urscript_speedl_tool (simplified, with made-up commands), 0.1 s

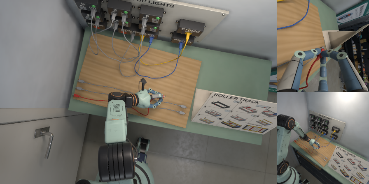R 136 1020 56, 85 51 12, 41 -50 -76, 6, tips 0 -15 146, 3 2 141, -11 8 146. Base. Camera 2015, 2 100 8, 100 -2 0

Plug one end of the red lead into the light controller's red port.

speedl(in_tool([0.074, -0.161, -0.155, 0.33, 0.36, -0.47]), a=5)
rq_move(255)
set_thumb([0.000, 0.000, 0.000])
set_index([0.000, 0.000, 0.000])
set_middle([0.000, 0.000, 0.000])
set_base([0.000, 0.000, 0.00])
